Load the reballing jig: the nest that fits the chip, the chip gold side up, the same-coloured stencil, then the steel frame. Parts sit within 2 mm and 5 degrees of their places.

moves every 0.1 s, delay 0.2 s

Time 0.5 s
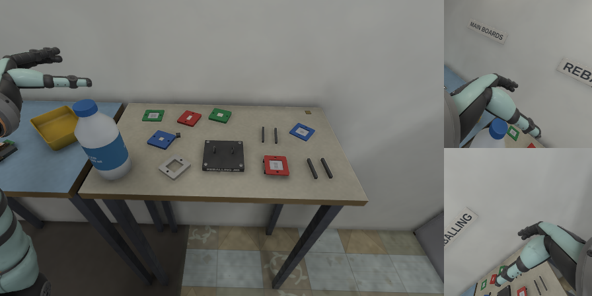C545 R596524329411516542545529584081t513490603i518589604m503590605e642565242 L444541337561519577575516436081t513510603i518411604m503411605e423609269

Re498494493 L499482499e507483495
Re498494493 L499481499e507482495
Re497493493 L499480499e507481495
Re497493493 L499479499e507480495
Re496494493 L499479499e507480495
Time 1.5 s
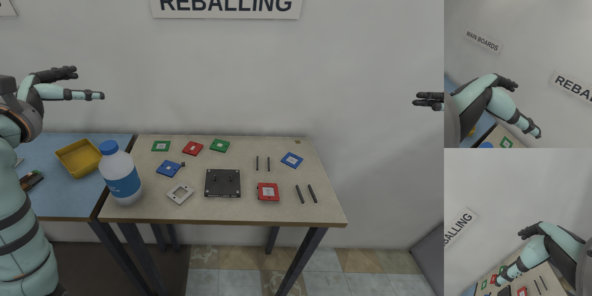C540 R595547339411515542545529584081t513490603i518589604m503590605e638582245 L442543346561519577575517437081t513510603i518411604m503411605e429611276

R499497498 L499491499e506492499
L499493499e506495500
Le506498501
hold
hold
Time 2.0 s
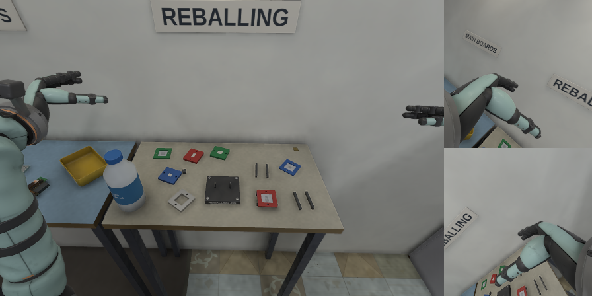C540 R595553341411516542545529584081t513490603i518589604m503590605e636586245 L442545348561519577576517437081t513510603i518411604m503411605e433611276

L499498499
hold
hold
B507503500
B521509500
B535514499
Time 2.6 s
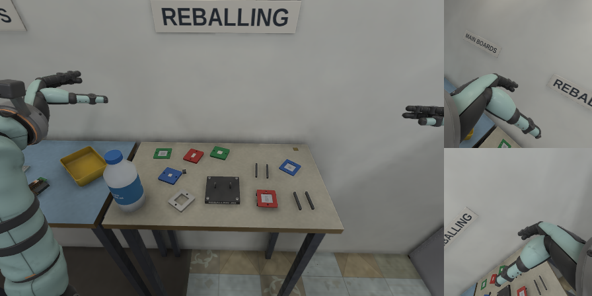C540 R595553341411516542545529584081t513490603i518589604m503590605e636585245 L442545348561519577576516437081t513510603i518411604m503411605e433611277

R493500510 B544518499
B548520500
B546520500
B538516500
B525510500
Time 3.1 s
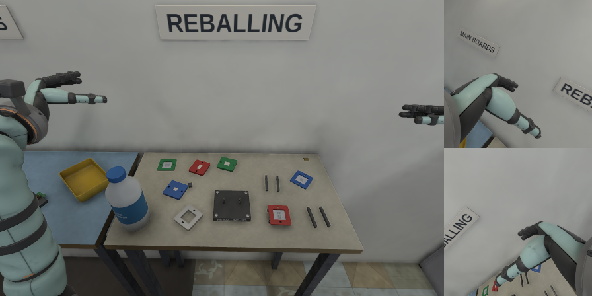C540 R593553342411515542545529584081t513490603i518589604m503590605e634585248 L441544350561519577575517437081t513510603i518411604m503411605e431612278

hold
hold
hold
hold
hold
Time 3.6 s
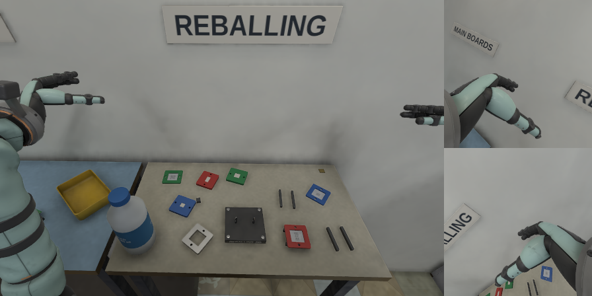C540 R593553340411516542545529584081t513490603i518589604m503590605e634585244 L441545348561519577575516436081t513510603i518411604m503411605e430612275

hold
hold
hold
hold
hold
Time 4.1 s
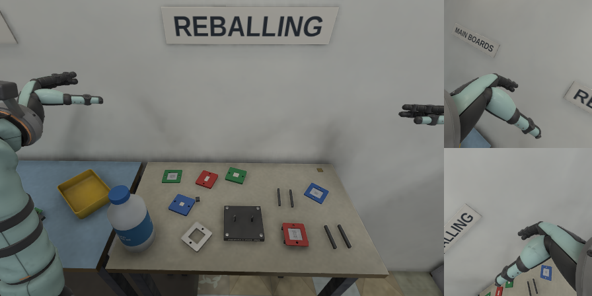C540 R592553341411516542545529584081t513490603i518589604m503590605e634585245 L440545348561519577576516437081t513510603i518411604m503411605e430612276

hold
Ri499500500m500493500
Ri497500500m500474495
Ri496500500m501455478
Ri496500500m502455461
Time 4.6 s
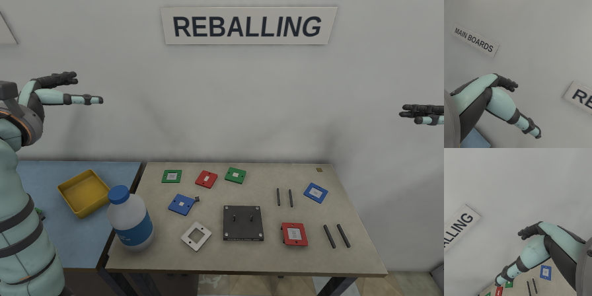C540 R592553341411516542545529584081t513490603i518589604m503588605e634585246 L440544348561519577576517437081t513510603i518411604m503411605e430612276

Rm501472463
Rm500490477
Rm501498494
Rm500500497
R497501501t500503501i500497501
